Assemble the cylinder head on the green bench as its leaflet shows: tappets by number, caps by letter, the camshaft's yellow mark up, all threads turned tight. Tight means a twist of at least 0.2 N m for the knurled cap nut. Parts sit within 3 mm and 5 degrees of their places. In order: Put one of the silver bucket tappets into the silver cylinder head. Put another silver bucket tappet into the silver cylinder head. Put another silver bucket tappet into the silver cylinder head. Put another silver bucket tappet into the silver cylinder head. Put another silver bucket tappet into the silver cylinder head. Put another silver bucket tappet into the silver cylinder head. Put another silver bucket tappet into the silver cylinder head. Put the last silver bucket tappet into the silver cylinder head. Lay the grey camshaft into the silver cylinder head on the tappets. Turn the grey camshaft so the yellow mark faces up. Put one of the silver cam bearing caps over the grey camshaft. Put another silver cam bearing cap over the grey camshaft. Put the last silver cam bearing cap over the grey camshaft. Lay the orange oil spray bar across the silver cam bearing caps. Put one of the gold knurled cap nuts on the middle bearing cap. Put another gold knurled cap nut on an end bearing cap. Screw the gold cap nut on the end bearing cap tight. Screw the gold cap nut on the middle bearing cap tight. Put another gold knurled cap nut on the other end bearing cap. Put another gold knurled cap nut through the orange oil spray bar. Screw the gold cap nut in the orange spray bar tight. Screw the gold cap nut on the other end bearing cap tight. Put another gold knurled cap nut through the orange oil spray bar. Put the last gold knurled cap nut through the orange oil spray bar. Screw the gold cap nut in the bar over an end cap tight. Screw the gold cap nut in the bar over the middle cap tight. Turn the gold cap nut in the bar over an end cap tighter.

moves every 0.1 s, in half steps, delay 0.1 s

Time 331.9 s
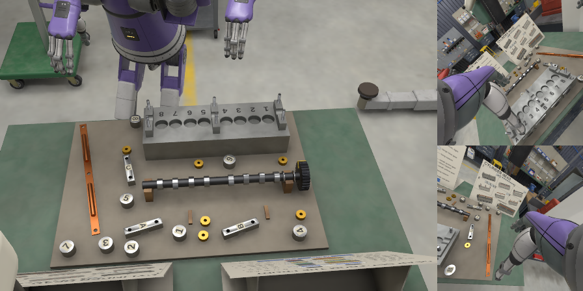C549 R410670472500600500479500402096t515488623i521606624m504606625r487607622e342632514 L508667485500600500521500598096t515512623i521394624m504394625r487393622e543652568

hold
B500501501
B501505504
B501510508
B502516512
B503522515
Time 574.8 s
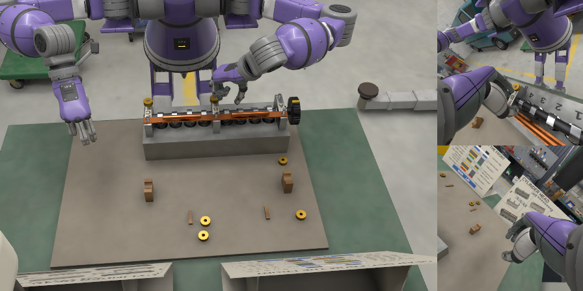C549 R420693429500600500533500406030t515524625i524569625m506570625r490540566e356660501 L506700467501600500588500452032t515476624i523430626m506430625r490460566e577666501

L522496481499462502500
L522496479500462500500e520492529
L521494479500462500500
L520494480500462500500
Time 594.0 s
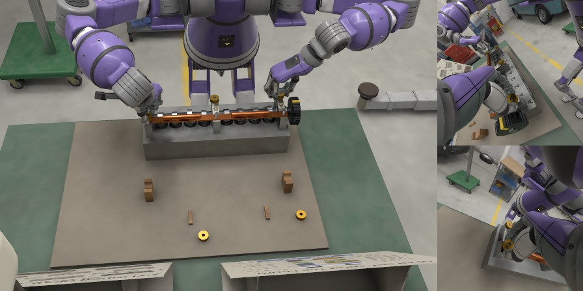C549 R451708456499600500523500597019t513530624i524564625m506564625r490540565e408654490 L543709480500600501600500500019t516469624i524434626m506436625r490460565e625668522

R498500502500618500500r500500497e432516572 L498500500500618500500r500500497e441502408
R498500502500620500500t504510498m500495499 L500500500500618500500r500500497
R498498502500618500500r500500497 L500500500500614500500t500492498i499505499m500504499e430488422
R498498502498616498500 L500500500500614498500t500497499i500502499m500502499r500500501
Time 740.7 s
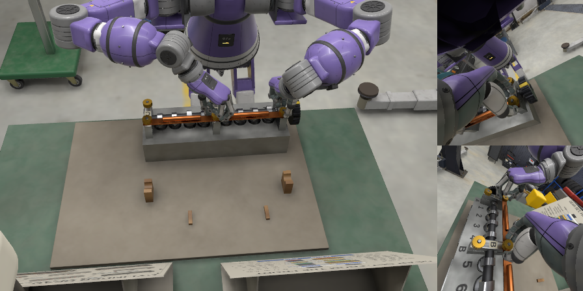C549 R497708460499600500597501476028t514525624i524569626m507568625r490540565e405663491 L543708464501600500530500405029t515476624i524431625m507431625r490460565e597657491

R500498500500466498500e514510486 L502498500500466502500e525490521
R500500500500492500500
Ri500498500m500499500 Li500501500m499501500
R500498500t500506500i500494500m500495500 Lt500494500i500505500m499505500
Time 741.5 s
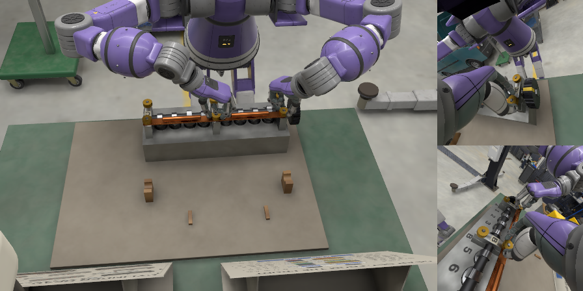C549 R497708459500600500600500508020t515529625i524564626m507565626r490540566e407666487 L544708464500600500558500419020t515471625i524436625m506436626r490460566e603657495

Rt503526490i498486495m499487494r500500497 L498502502t501483495i499506498m500507497r500500498
Rt504532486i497483493m499485493 Lt503469489i498511496m499511494r500500497
Rr500500497 Lt503468487i498512495m499512494
R500500500500510500500i497482493m500485493r500500497 L498500502500512500500t504466486i498513495m499514494r500500497
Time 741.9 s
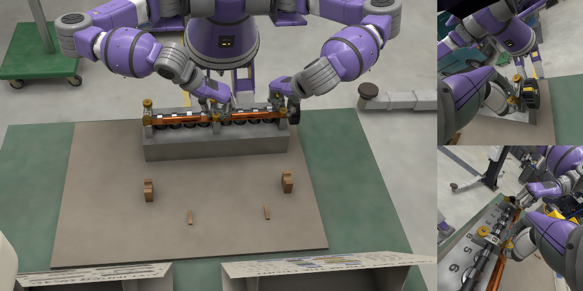C549 R497708459500600500600500508016t515531624i524563625m506563625r490540563e407666487 L543708464500600500558500419017t515471624i524439625m506438625r490460564e603657495

R500500500500526500500 L498500502500528500500i498514495r500500497
R500498500500538500500r500501497 L498500502500538500500
R500498500500540500500 L498500502500540500500t502467485r500500497
R500500500500540500500t506531487i496483494r500501497 L498500502500540500500t500467485i497514494m501512494e473496483
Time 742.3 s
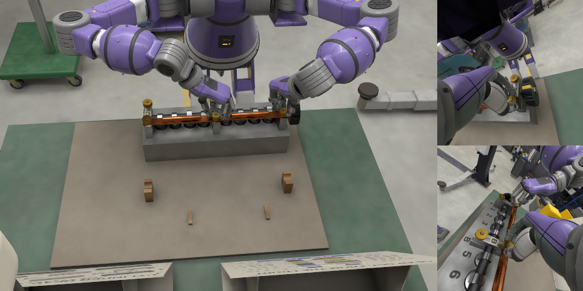C549 R497708460500600500600500492016t513532624i525562625m507563625r490540560e406665489 L543708464500600500545500411016t518470624i525439625m505439625r490460561e600657493

R500500498498542500500 L498500504500542500500
R500498498498542500500 L498500504500542500500t497468486r500499498
R498498496500542500500t512531487m498483493r500501498 L498500502502542500500
R498500496500542500500t514531487i497486495e502480504 L498500502502542498500t494468485i497513495r500499498
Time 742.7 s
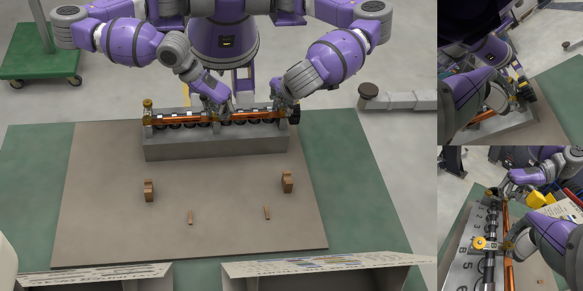C549 R497708460500600500593500464015t508532623i524560625m508564625r490541557e404663491 L543708464500600500518500402015t522469624i524440624m506440624r490459558e595657490

R498498496500542500500t514527490i497488496m498485494r500501499 L498500502500542498500t498472489i497512496m500511495r500499499
R498498496498530500500t506513496i499494498m499493497 L498500502500532500500t495487496i499505498m500505498
Rt500499500i500500499m501500500r500499501 Lt498501500i501500500m500499500r500501501
R498500496500506502500i500501500m501501500 Lt496502500m500498500r500501501
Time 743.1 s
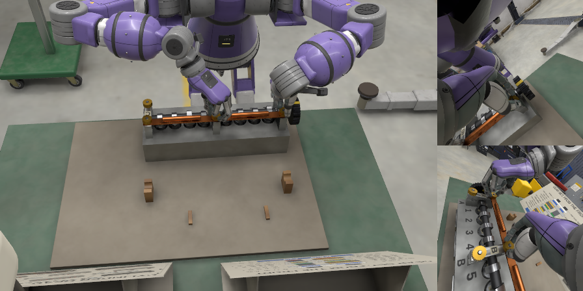C549 R498708460501600500581499442015t507532623i524560625m507564625r490543556e404660492 L543708464500600500492500400014t526469624i523439625m506441624r490458557e591657487

Rt501498500i499502500m501501500 Lt497502500i500499500m500497500
R498500498t501498500i499501500m500502500 Lt497502500i500498500m500497500
Rt501497500i499503500m500504500 Lt498503500i500496500m500496500
Rt504495501i499506500m499504500r500499504 Lt495504500i500494500m500495501r500501504
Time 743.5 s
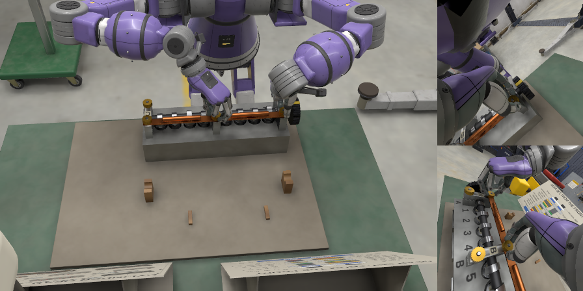C549 R497708460500600500580500440021t507529623i524563625m508566626r490542557e404659492 L543708464500600500491500400021t524473624i524437625m506437624r490459557e591657487

Rt506496501i499507500m499502500r500499505 Lt493503500i500496500m500495501r500501506
Rt506498501i500504500r500499506 Lt494501500r500501506
R500500500500498500500i500501500r500500505 Lr500500504
R500500502500472500500t502500500r500500504 L500500500500472500500t498499500r500500503e512492508
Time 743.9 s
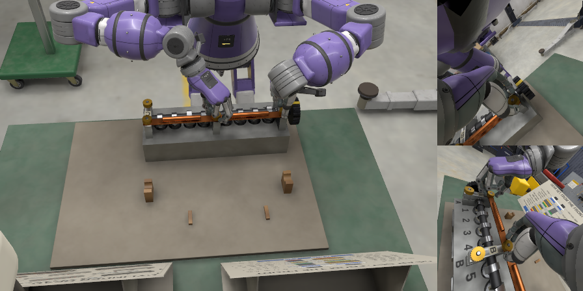C549 R497708459500600500580500440030t512524624i523570625m507569626r490540562e404659492 L543708464500600500490500400029t517476624i524432625m506432625r490460563e591657487

R498500502500436500500i500499500 L500500500500436500500
R498500498500410500500t501500500 L502498498500410500500
R500502498500402500500r500500501 L502502498500402500500
R502500500500424498500 L502500498500426500500
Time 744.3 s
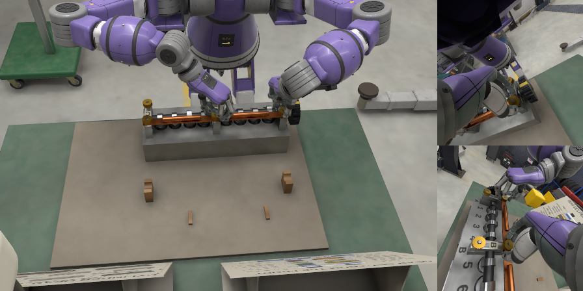C549 R497708460499600500597501474029t514524624i523569625m507569626r490540565e404662491 L543708464500600500528500404029t515475624i524432625m506431625r490460566e596657490

R502500502500462498500e514512486 L502498500500462502500e525492521
hold
Rm500499500 Li499499500
Rt500506500i500494500m500494500 Lt500494500i499504500m500505500
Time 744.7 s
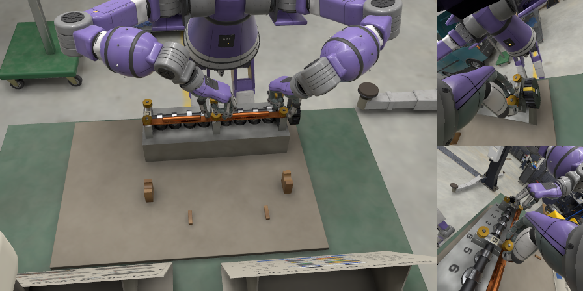C549 R497708460501600500600499508029t515524624i524569625m507569626r490540566e407665488 L543708464500600500559500419029t515475624i524432625m506431625r490460566e603657495

Rt500510500i500490500 Lt500490500i500509500
Rt500504500i500495500m500494500 Lt500496500m500505500
Rt501500500i500499500m499498500 Lt500502500i500504501m500505500
Rt501513496i499494498m499493497r500500498 Li499498500m500505500
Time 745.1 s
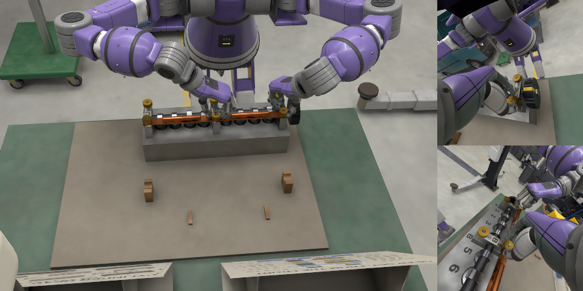C549 R497708460500600500600500508020t515529625i524563626m507565626r490540566e407665488 L543708464500600500559500419020t515472625i524438625m506436625r490460566e603657495

Rt503526490i498487495m499487494r500500497 Lt501488498i499503499m500503499
Rt504533486i497483494m499483492 Lt502475493i498509497m500506497r500500497
Rr500500497 Lt502477493m500506496
R500498498500510500500t503531487m500483492r500500497 L498500502500510500500t502476492i498511497m500508496r500500497
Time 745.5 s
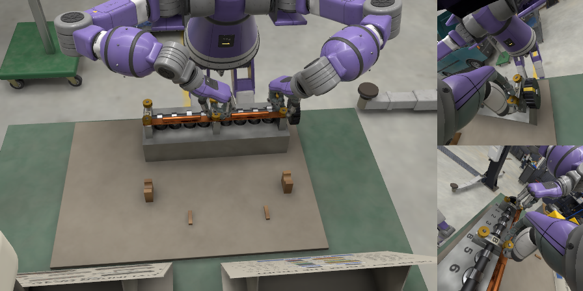C549 R497708460500600500600500508017t515531624i524562625m506564625r490540564e407665488 L543708464500600500559500419018t515471625i524438625m506439625r490460565e603657495

R500498498500526500500i498484494 L498500502500526500500t503473490i498512495m500510495r500500497
R500500498500538500500r500501497 L498500502500538500500t503470489i498514495m500511495
R500500498500542500500 L498500502500542498500t502467486i498516494m499512494r500500497
R500500500500540500500 L498500502502542498500t501466485i498517493m499512494r500499497e469496481
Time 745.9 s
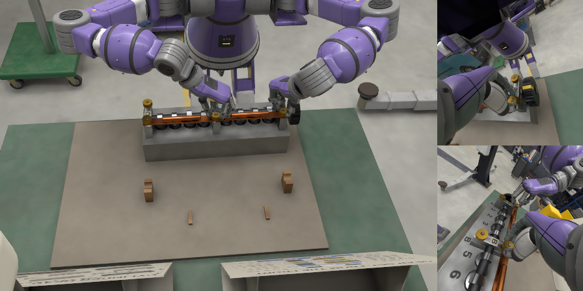C549 R497708460500600500600500493016t514531624i525561625m507564625r490541560e406664489 L543708464500600500546500411017t517471625i523438625m506439625r490460561e600657493

R500498500500540500500r500501497 L500500502502542500500t499466485
R500498500500542500500t508532486 L498500504500542500500t497467485r500499498
R500498498498540500500e496480508 L498500504500542500500
R500498498498540500500 L500500504500542498500t494468486r500499498
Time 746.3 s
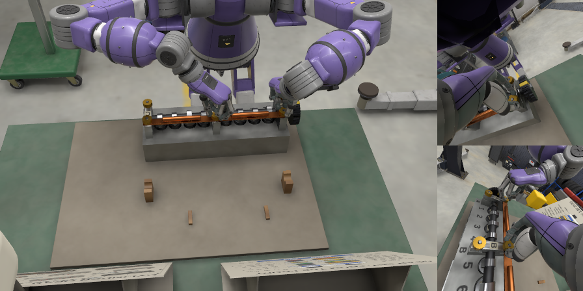C549 R497708460500600501593500465015t510532623i525560625m508564625r490542557e404662491 L543708464500600500519500402015t522469624i525438625m504441624r490459558e595657489

R500498498500542500500t512529488i497488495r500501499 L500500504502542500500t494469487i496516494m501509495e476496487
R500498498500532500500t507514496i498495498m498492497 L500500504502534500500t495485495i498508497m501504498r500499500
Rt502499500i500501500m500499500r500500501 Lt499500500i501500500m500499500r500501501
R498498498498506502500t503499500i500502500m500501500r500499501 L502498504500506498500t498501500i501500500m500498500
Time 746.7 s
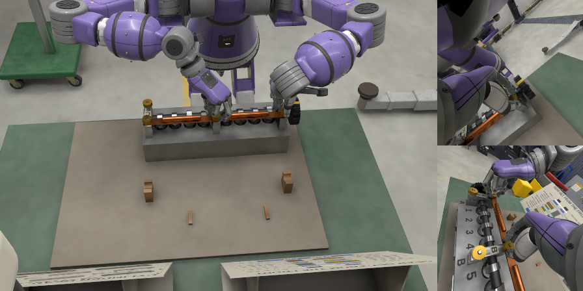C549 R498708460501600500582500442014t506532623i525559624m508564625r490543556e404659492 L543708464500600500493500400014t525469624i525437625m504442624r490458556e591657487

Rt503498500i500502500 Lt498501500i500499500m500497501
Rt502498500i499502500m500502499 Lt498501500i500498500m500497500
R500500500t501497500i500502500m500503500 Lt498502500i500496500m500496500
Rt504495501i499506500m499505500r500499504 Lt494504500i499495500m500494501r500500504
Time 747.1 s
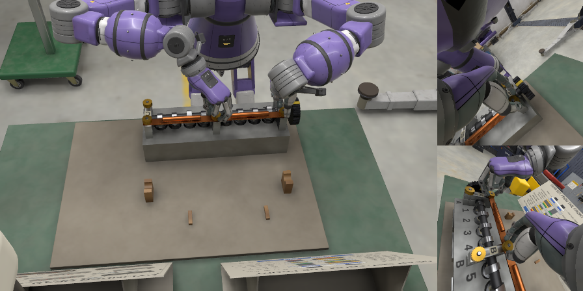C549 R497708460500600499580500440021t508529623i526563625m508566626r490542557e404659492 L543708464500600500491500400020t525472624i526436625m504439624r490459557e590656487

Rt505496501i499506500m499502500r500499505 Lt491504500m501494501r500501506
Rt505498501m499500500r500498506 Lt492502500r500501506
Rm499499500r500499505 Lt496500500i499499500r500500504
R500500500502478500500i499500500r500500504 L500502500500478500500m501499500r500500503
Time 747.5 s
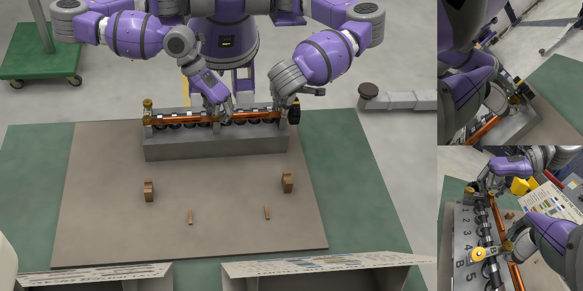C549 R497708460500600500580500440030t513524624i524569625m507570625r490541562e404659492 L543708464500600500491500400029t516476624i525432625m505433625r490460563e590657487

R498500500502442500500 L500502500500442500500t500499500e533502517
R498502498500414500500t501500500 L502500498500414500500
R498500496500402498500r500500501 L504498498500404500500
R500502498500418498500e513524480 L504500500500418502500e555498540
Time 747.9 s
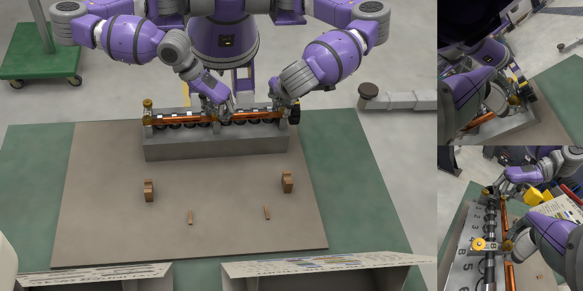C549 R497708460499600500595500470030t514524624i524569625m506569626r490541565e404661491 L543708464501600500524500403029t515476624i524431625m506432625r490460566e596657490

R502498500500454498500 L502498500500454502500
hold
R498500500
Rt500505500i500497501m500495500 Lt500495500i500505500m500504500
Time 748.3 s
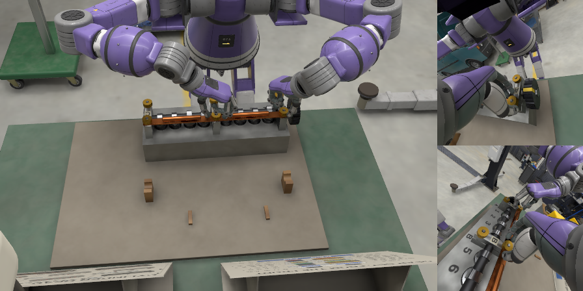C549 R497708460501600500600499508030t515524624i524569625m506569626r490540566e407664488 L543708464500600500558500419029t515475624i524431625m506432625r490460566e603657495

Rt500510500i500491501 Li500510500m500509500
Rt500507500i500490500m500494500 Lt500495500i500505500m500504500
Rt500501500m500499500 Lt500500499i500506500m500504500
Rt501510497i499494498m500494498r500500499 Lt500493498i499502499m500502499
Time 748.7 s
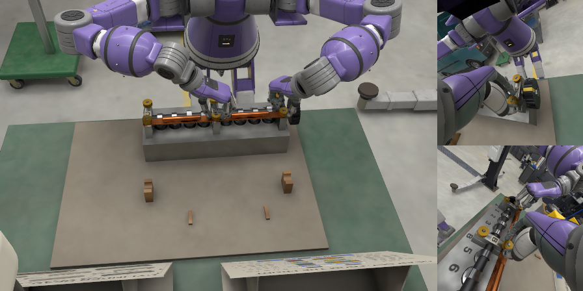C549 R497708459500600500600500508020t515529625i524564626m506565626r490540566e407664488 L543708464500600500558500419020t515473625i524438626m506437625r490460566e603657495

Rt503524492i498489496m499489495r500500497 Lt502481494i498509497m500508497r500499498
Rt503529488i497486494m499486493 Lt503469489i497513495m499513494r500500497
Rt502523491i498488495m499489495r500500497 Lt504466486i498515494m499514493r500500497
R500500500500506500500t502522492m500490496r500500497 L498500500500506500500i498516494m499514493r500500497
R500498500500522500500t502522492i498487496 L498500500500522500500r500500497
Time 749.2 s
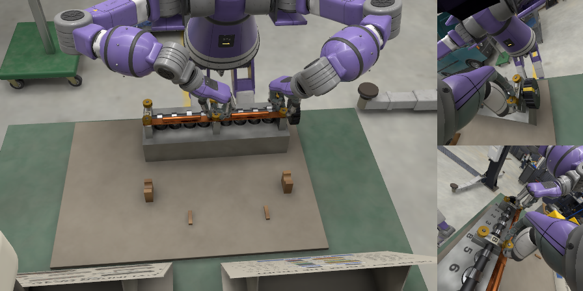C549 R497708460500600500600500508017t515531624i524563625m506563625r490541563e407664488 L544708464500600500558500419017t515471624i523440625m506439625r490460563e603657495

R500498500500536500500t502523492r500500497 L498500502500536500500r500500497
R500498500500540500500 L498500502500540500500r500499497
R500500500498540500500t504524491m500489495r500501497 L498500502500540500500
R500498500498540500500t506525490i497487495m499488495r500501497 L498500502500542500500t500468486r500499497e471496483
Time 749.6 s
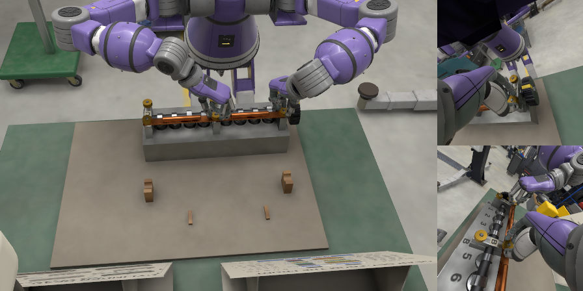C549 R497708460500600501599500487017t513531624i524562625m506563625r490541559e405663490 L543708464500600500541500409016t518470624i525439625m505440624r490459559e599657492

R500498500500540500500t507528489i497486495m499486494 L500500502500542500500
R500498498500540500500t509531487i497485494m499484493r500501498 L500500502500542498500t496468487i496517493m501511495r500499498
R500498498500542500500t511530487 L500500502500542498500
R500498498500542500500t513531487r500501499 L500500504502542500500t492469487i496518493r500499499e476496487
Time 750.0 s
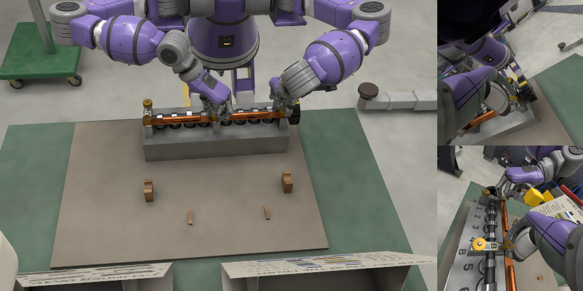C549 R497708460500600500592500460015t509532623i524561625m506564625r490542556e404660492 L543708464500600500513500401014t523469624i525439625m505442624r490458556e594657489

R500498498500534502500t508518494i498492497m499491496 L502500504502536500500t496483494i498511496m500506497
R500498498498518502500t502501500i499500500m499499500r500500501 Lt497499500i500502500m500499500r500501500
R500498498498508500500t502498500i499501500m500501500r500499501 L504500502500508498500t496501500i500499500m500497500r500501501
Rt502498500i499501500m500502500 Lt496502500m500496500
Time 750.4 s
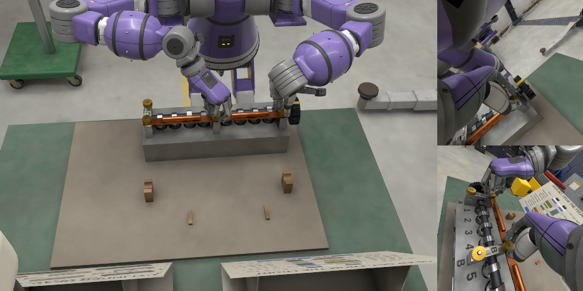C549 R497708460500600500581500441016t506532623i525561625m506564625r490543556e404658492 L543708464500600500491500400014t528469623i525438626m505443624r490457556e591657487

R500500500t502498500i500502500m500503500 Lt497502500i500498500m500497500
Rt501498500i500502500m500503500 Lt498503500i500497500m500497500
Rt504495501i500505500m500503500r500499503 Lt495505501i500494500m500494501r500501503
Rt506496501r500499505 Lt491505501m501494501r500501505
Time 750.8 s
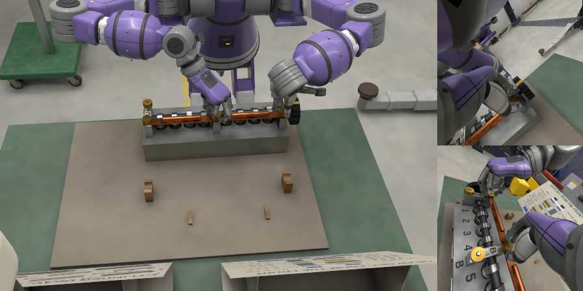C549 R497708460501600499580499440022t508528623i524564625m506567625r490542557e404658492 L543708464500600500490500400021t525473624i525436626m505438624r490458557e591657487

Rr500499506 Lt492503501i499497500m501495501r500501506
Rr500499506 Lt495499500r500501506
R500500500500484502500t502500500i499501500 L500500500500484500500
R498500500502448502500r500500503 L502500500500450500500r500500503
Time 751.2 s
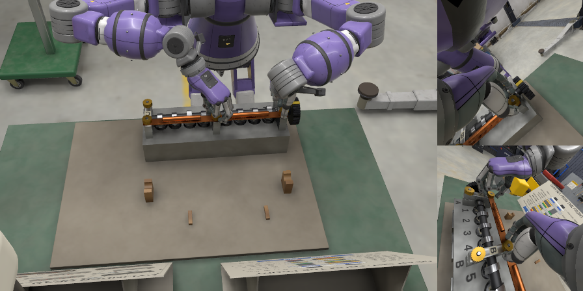C549 R497708460500600500580499440029t514525624i524568625m506569625r490540563e404658492 L543708464500600500490500400030t516477625i524431626m506432625r490460563e590657487

R498500498502420500500 L502500500500420500500
R500500496500408498500e511526482 L504500500500408500500e557496538
R500500498500414498500 L502500500500412502500
R500500500500446498500 L502498500500446502500
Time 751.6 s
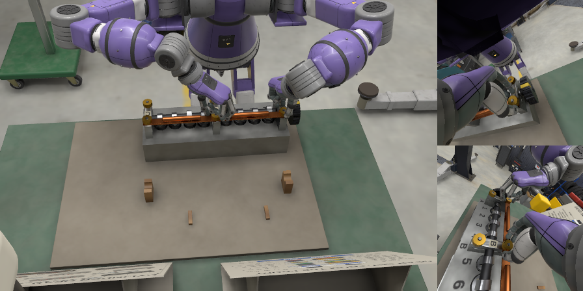C549 R497708459500600500599500484029t515525624i523569625m506569625r490540566e405663490 L543708464501600500538500407029t515476624i524431626m506432625r490460566e598657492

R500500500
hold
hold
Rt500503500i500498500m500497500 Lt500496500i500504500m500503500
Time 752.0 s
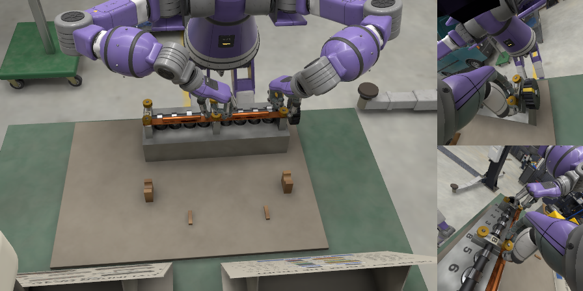C549 R497708459501600500600499508029t515525624i523569625m506569625r490540566e407665488 L543708464500600500558500419029t515475624i524431626m506432625r490460566e603657495

Rt500508500i500492500m500495500 Lt500495500i500506500m500505500
Rt500510500i500490500m500495500 Lt500495500i500506500
Rt500504500i500495500m500495500 Lt500501500i500506500m500505500
Rt500501500i500498500m500499500 Li500505500m501505500
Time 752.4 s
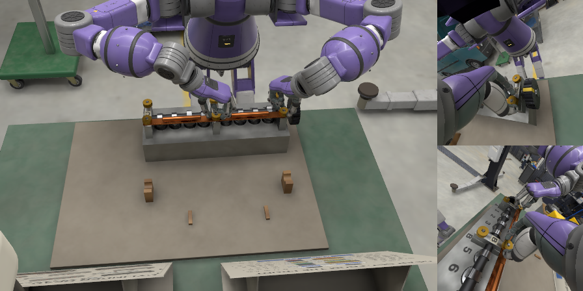C549 R497708459501600500600499508020t515529625i524564626m506565625r490540566e407665488 L544708464500600500558500419022t515473625i524436626m506436625r490460566e603657495

Rt502514495i499492497m500494497r500500499 Lt500491498i499504499m500503499
Rt503526490i498486495m499488494r500500497 Lt502477493i499508496m500506496r500500497
Rt504533485i497482493m499485492 Lt503468488i498512495m499511494
R500500500500504500500t504532486m499486493r500500497 L500500500500504500500t503473491i498510496m499510496r500500497
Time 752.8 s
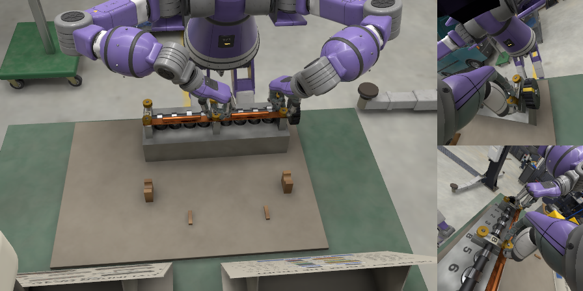C549 R497708459500600500600500508017t515531624i524563626m506562624r490540564e407665488 L544708464500600500558500419017t515472624i524440625m506438625r490460564e603657495

R500500502500518500500t504528489i497483494m500488495r500500497 L498500502500518500500t503473490i498512496m499511495r500500497
R500500502500532502500t504522492i498486495m501491497 L498500502500532500500t504470488i497514495m500513494e475494483
R500500500500538500500r500500497e488480514 L498500500500538500500t504467486i497515494m500513493r500500497
R500500500498540500500r500501497 L498500502500540500500t502467486m500513494r500499497
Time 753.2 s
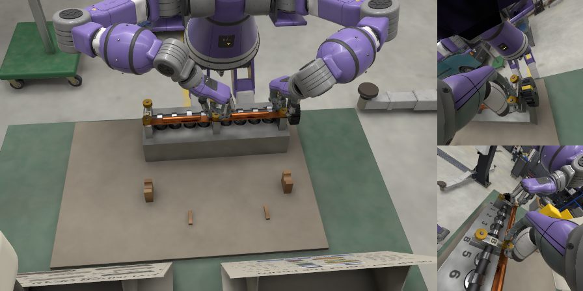C549 R497708459500600500600500493016t513531624i525563625m506562625r490540561e406664489 L543708464500600500546500411016t517471624i524440625m506439624r490460561e601657494

R500500500498540500500t506523492m499490496 L498500502500542500500t500468486
R500500500500540500500t507525491m499489496r500501498 L500500502500542500500i498516493m500512494r500499497
R500500500500540500500t509528489i496486495m499487494r500501498 L500500502500540500500t496468486i498517493
R500500500500542500500t510531487i496485494m499485493 L500498502500542498500
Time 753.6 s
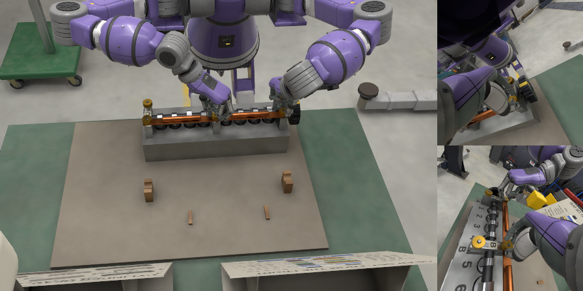C549 R497708460500600500594500465015t510532624i525561625m506563625r490541558e404660492 L543708464500600500519500402015t522470624i523438625m505441624r490459557e596657490

R500500498500542500500t512532486i496484494m499484492r500501499 L500498502500542498500t492469487m501510495r500499499e476496487
R500500498500538500500t514532486r500501499 L500498502500538500500
R500500498500524500500t516532486 L498498502500524500500
Ri496483493m499487494 Lt489470487i498515494r500499500
